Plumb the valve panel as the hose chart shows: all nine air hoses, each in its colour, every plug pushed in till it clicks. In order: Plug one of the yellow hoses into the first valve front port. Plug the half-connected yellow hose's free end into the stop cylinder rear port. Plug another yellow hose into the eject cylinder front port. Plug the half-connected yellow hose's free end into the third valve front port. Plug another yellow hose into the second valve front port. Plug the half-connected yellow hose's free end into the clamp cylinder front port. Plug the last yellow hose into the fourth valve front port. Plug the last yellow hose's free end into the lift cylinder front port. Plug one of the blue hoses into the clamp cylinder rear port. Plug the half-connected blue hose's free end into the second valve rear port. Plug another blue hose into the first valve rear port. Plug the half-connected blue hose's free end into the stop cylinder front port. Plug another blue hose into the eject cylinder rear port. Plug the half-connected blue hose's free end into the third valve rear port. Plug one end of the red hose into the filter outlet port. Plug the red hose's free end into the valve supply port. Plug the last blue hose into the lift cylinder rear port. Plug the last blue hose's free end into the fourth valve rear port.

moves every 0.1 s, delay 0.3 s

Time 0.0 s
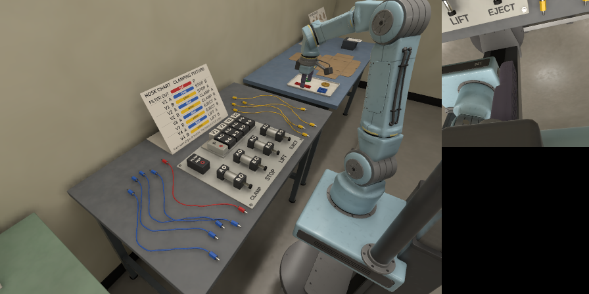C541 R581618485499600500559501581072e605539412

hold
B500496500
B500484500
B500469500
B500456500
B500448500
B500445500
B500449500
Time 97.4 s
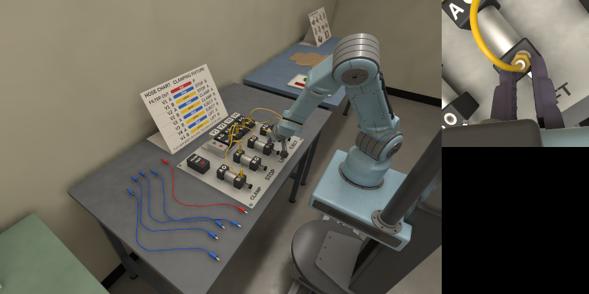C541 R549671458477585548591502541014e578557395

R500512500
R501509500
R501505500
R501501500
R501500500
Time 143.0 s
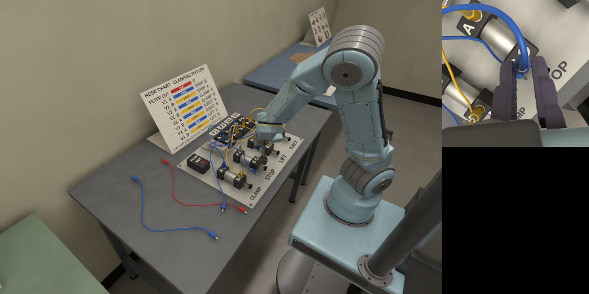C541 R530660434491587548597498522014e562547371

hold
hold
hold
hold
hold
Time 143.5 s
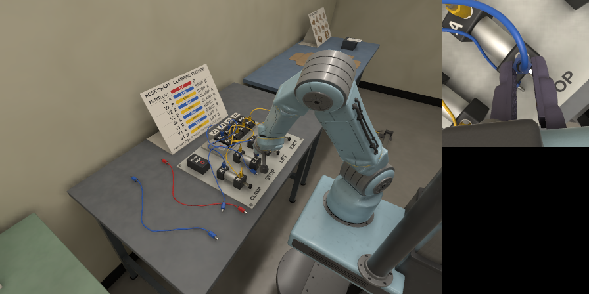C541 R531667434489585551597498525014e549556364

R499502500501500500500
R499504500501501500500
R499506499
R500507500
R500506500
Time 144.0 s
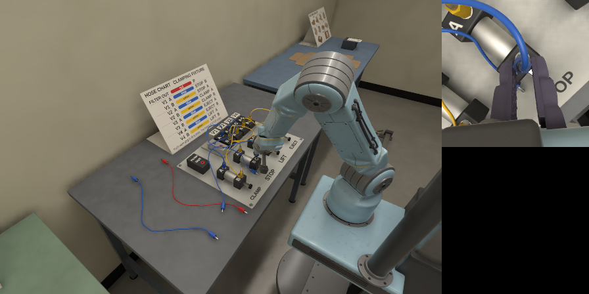C541 R531668434489585551597497525014e548556363

R500505500
hold
hold
hold
hold
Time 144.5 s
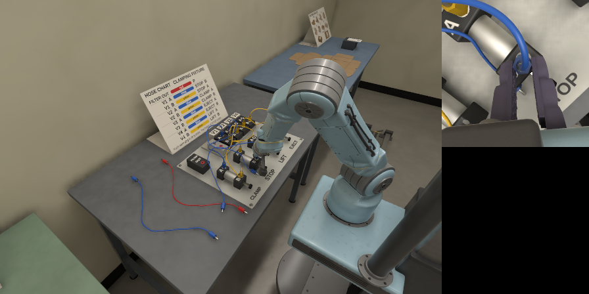C541 R530670434489585552597498524014e544559362

hold
hold
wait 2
R500505500
R500509500
R500512500
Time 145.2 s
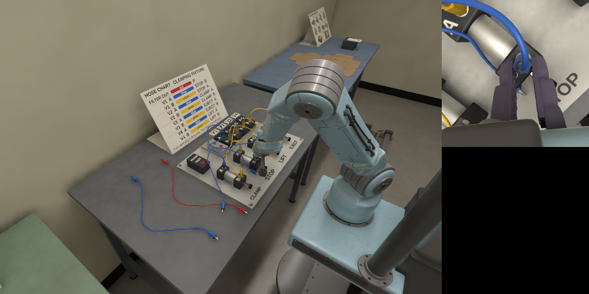C541 R530670434489585552597498524014e544560362

R501514500
R501511501
R501508500
R501504500
R501500500
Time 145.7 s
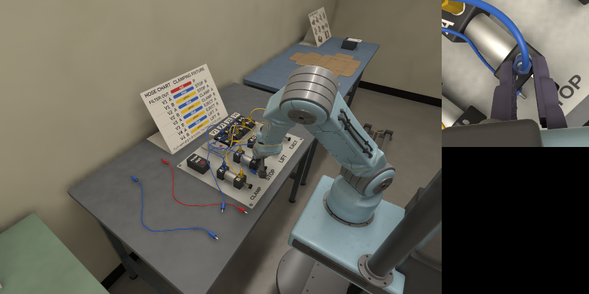C541 R530673434489584553597498524015e541563361

hold
hold
R499500499500500500512
R497500499
hold
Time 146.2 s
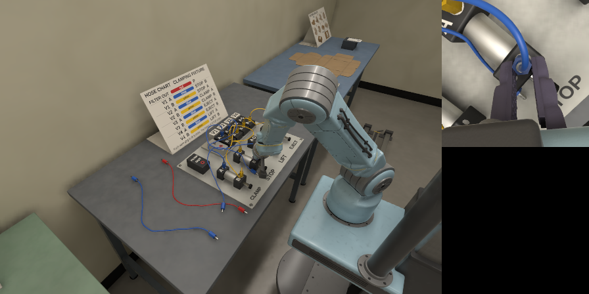C541 R530673434489585552597498524014e541562362

hold
hold
hold
hold
R500494497
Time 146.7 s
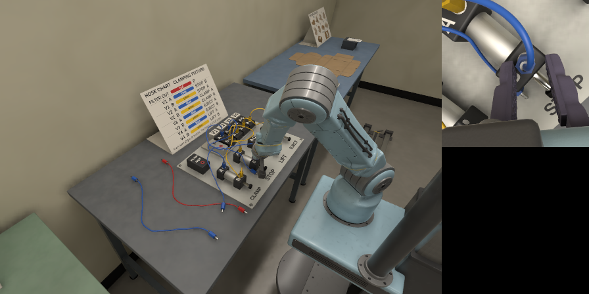C541 R530673434489585552597498524027e541562362

R501486493
R503472487
R503459482
R500451482498501500500
R494450483496502500500
R483462476491504501500
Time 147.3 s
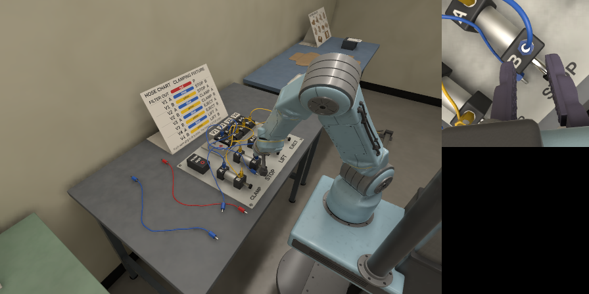C541 R530664430489585552597498524027e550556360

R472476464485507501500
R463490455481510499500
R458499450479511498500
R455509449477511496500
R456517452476511496500
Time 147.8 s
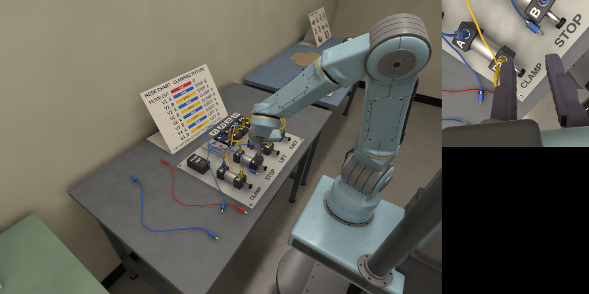C541 R522644415492593537599502516027e578541367

R457527455475509498500
R462536459476507500500
R471543469481506501500
R480545480487504501500
R490537489493502501500
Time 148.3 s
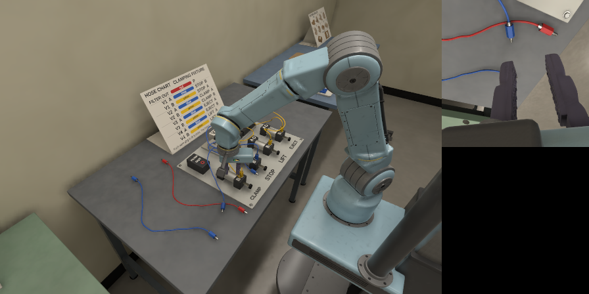C541 R499653389501600496600499496027e560548367

R497525497
R500512500499500501500
R500504500
hold
hold
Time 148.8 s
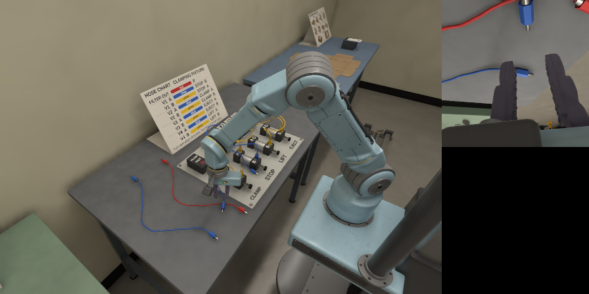C541 R492671381499598480600499492027e543559371

R500504502496500500500e496503505
R501508503491501501500
R502513505485502502500
R503515506481502502500
R503517506479502502500
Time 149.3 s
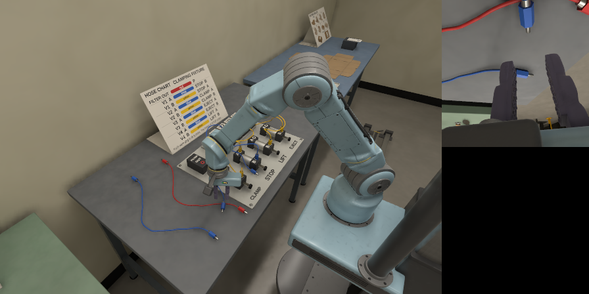C541 R492672381499597478600500492027e542560372

R503517505479503502500
R503517503484502502500
R502518500489501502500
R502515497493500501500
R501510499
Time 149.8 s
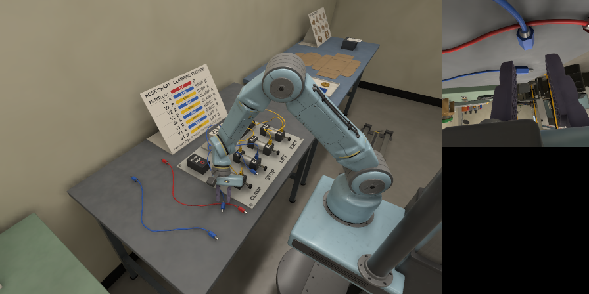C541 R493681384493583444599500487027e536567393

R500505499499500500500
hold
hold
hold
R500500500500500500474
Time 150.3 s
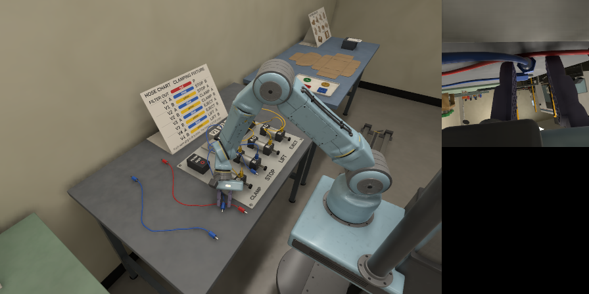C541 R494687384492578437599500487027e531573401

hold
hold
hold
hold
hold
hold
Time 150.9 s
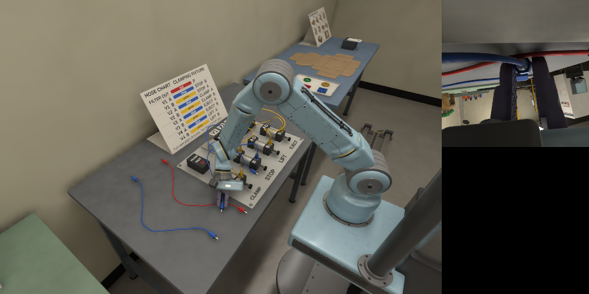C541 R494687384492578437599500487015e531573401

hold
R500493500
R500484500
R501468500
R500454500
R499443499500499500500
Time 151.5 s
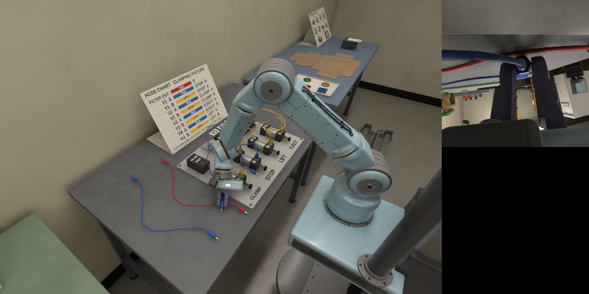C541 R494686384492578437599500486014e532573401

R496442497500497500500
R488458492499492500500
R478481486498486500500
R470512481498481500500
R469536480498478500500
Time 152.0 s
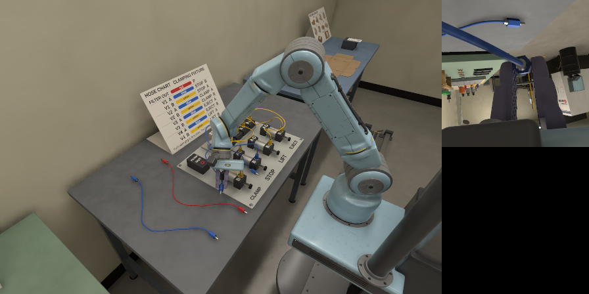C541 R493661383493578438599500488014e546558395

R475550484498481500500
R485552490498487500500
R493545495499494500500
R497537498500498500500
R500523500
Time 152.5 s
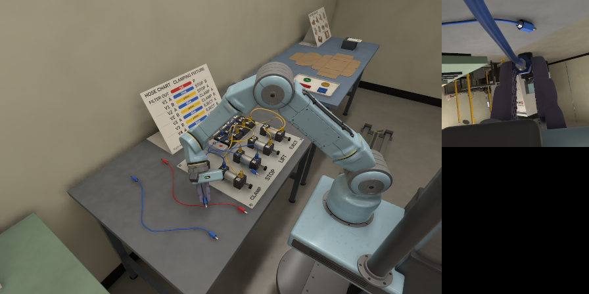C541 R480668375514576436598500521014e531573394

R501513500500500500500
hold
R500502500
hold
hold
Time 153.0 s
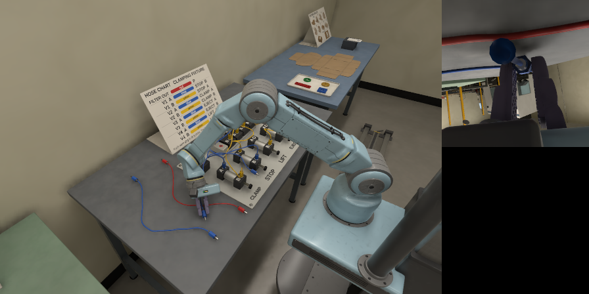C541 R478686373518575436596500527014e522585396

R500499500500500500512
hold
hold
hold
hold
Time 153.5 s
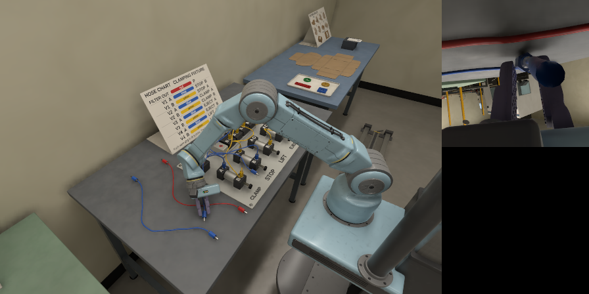C541 R478685373518575436596500527023e522585396

hold
R500495500
R500487500
R500475500499501500500
R500464500
R497458503
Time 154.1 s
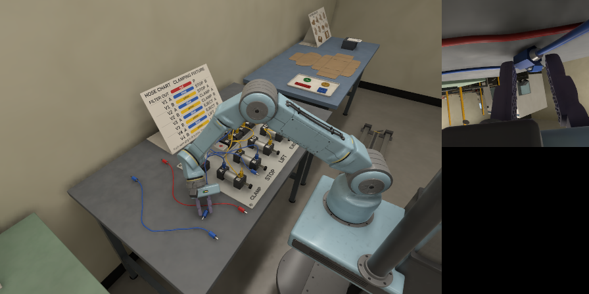C541 R478685373518575436596500527027e522585396

R492460507499499500500
R488478512498499499500
R486497513496499499500
R489509508496500499500
R495512503
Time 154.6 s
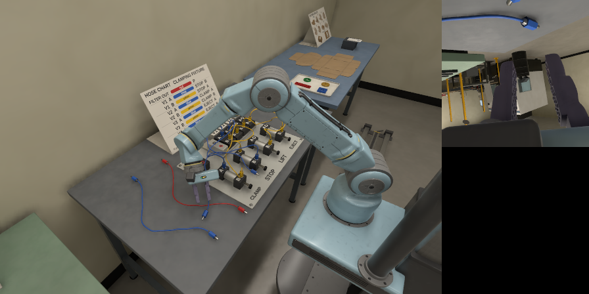C541 R477666375518574435596500527027e529575396

R499508501499500500500
hold
hold
hold
R502504499500504499503e499499496
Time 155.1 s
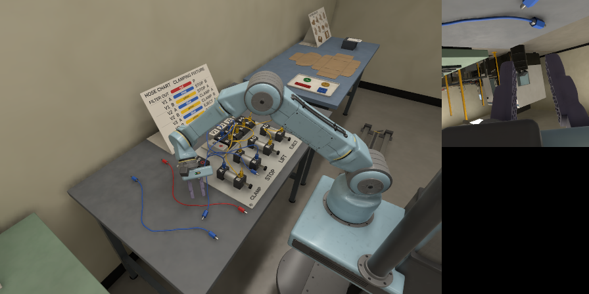C541 R472668378519571432596500527027e525581400

R503508498499508499500
R505511497497512499500
R507514498496516499500
R509516498496518500500
R508516497496518500500
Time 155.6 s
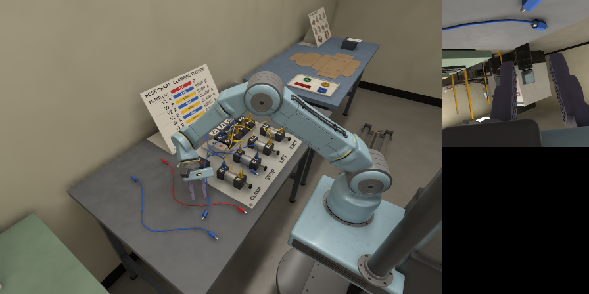C541 R473670378516570430598500522030e525580399

R507516497496516500500
R506517498497514500500
R504517498497509501500
R502516497498504501500
R501513497
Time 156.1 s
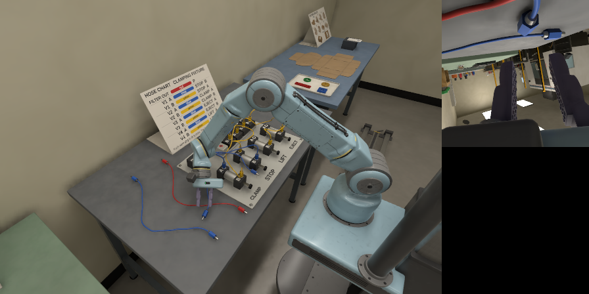C541 R477678376493564424600499490030e527579402

R501508498499500500500
R500504499
hold
hold
hold
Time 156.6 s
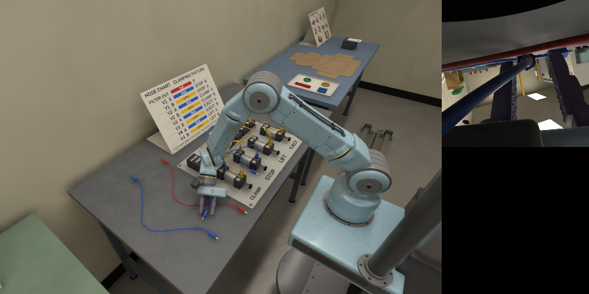C541 R478686375486562423598500482030e525583405

R500500500500500500471
hold
hold
hold
hold
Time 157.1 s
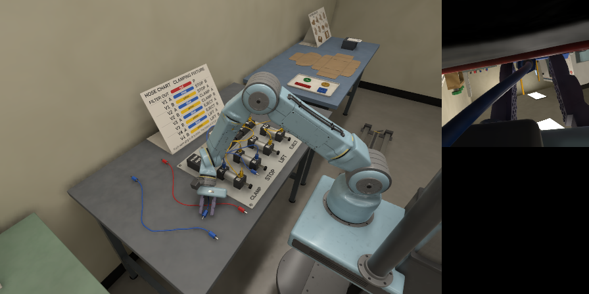C541 R478686375486561422598500482029e525584405

hold
hold
hold
R500494500
R500486500
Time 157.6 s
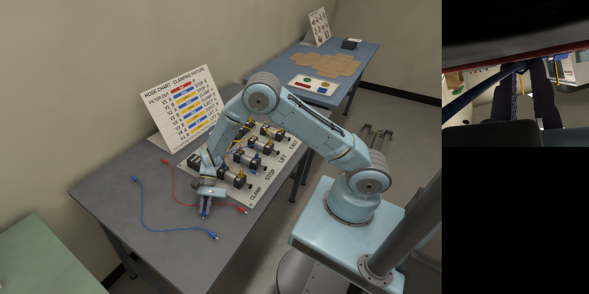C541 R478686375486561422598500482013e525583405

R501471501500499500500
R501457503501499500500
R502444506502499501500
R504439509504499501500
R505437515506500501500
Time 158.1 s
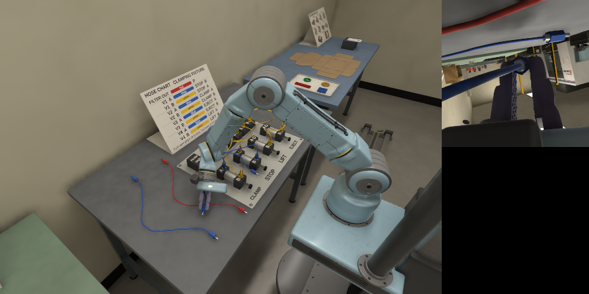C541 R478677376486562422598500482013e528579404

R506438519509500502500
R507440522510500503500
R508441524511501503500
R508444524511502502500
R508446524512502502500
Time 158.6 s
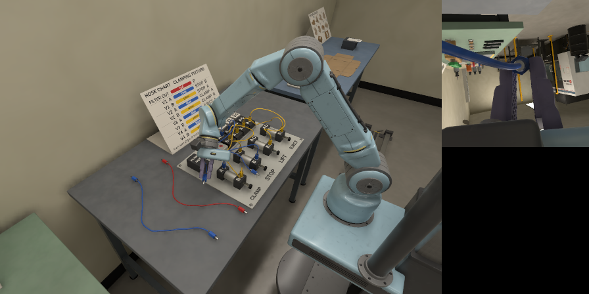C541 R481644383485570430598505483013e546558398

R507449523511501502500
R507452523510501502500
R506454522510502502500
R506456520510503502500
R506458519509502502500
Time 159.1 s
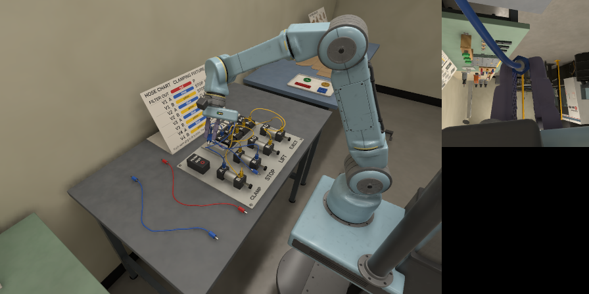C541 R485614396480582447598513482013e565546393

R506459519508502502500
R505459520508502502500
R505459519509502502500
R506459519509502502500
R506459519509503502500
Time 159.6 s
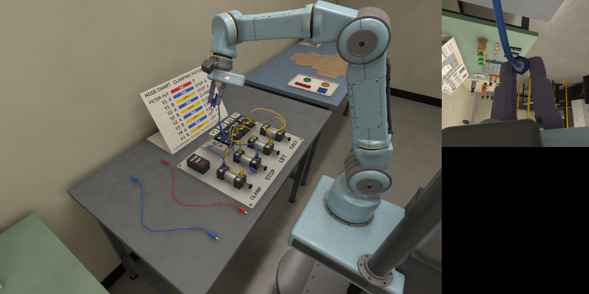C541 R489590407475589462596519481013e575542391

R506460519508503502500
R506459519509503501500
R506459519509503501500
R505459519508503502500
R505460519508503502500
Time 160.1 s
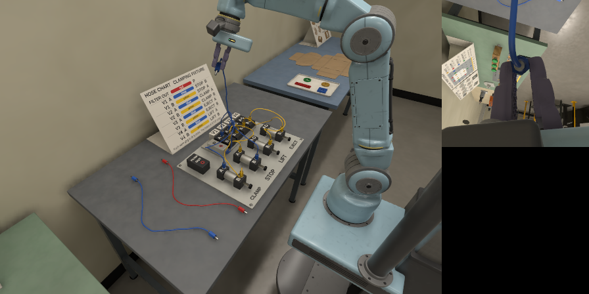C541 R492569417470593477595525480013e577541391

R505461518508503502500
R504467515507502501500
R504473513506502501500
R502479510504502501500
R501485507503501500500
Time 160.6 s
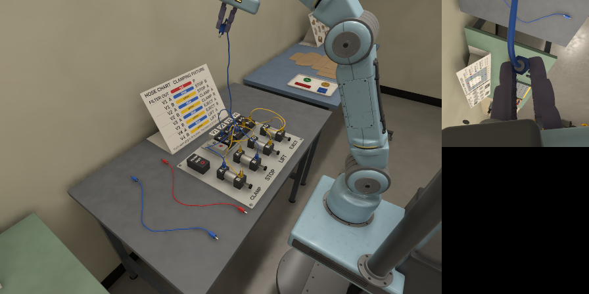C541 R495545428467594495593532479013e571544396

R499493504502500500500
hold
hold
R500500500
hold
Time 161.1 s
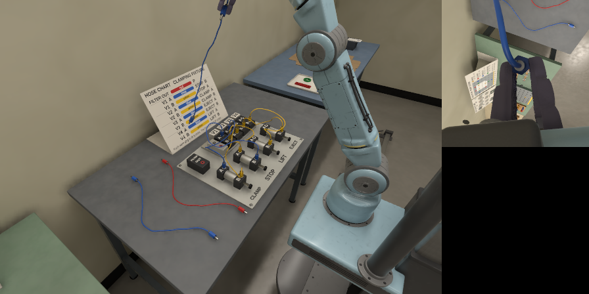C541 R496537432466594502592534480013e559551405

hold
hold
hold
hold
hold
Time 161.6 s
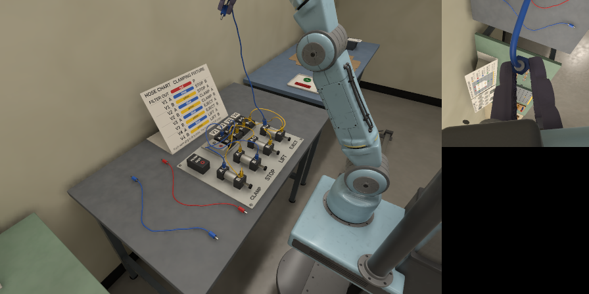C541 R496537432466594502592534480013e559552405

hold
hold
hold
hold
hold
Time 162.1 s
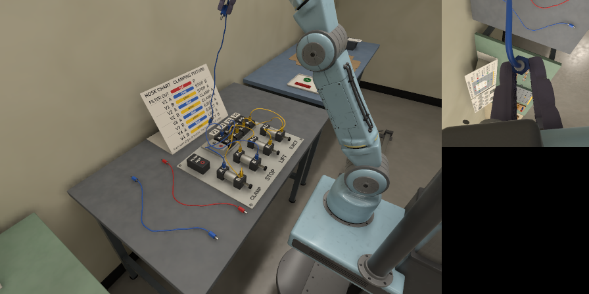C541 R496537432466594502592534480013e559552405

hold
hold
hold
hold
hold
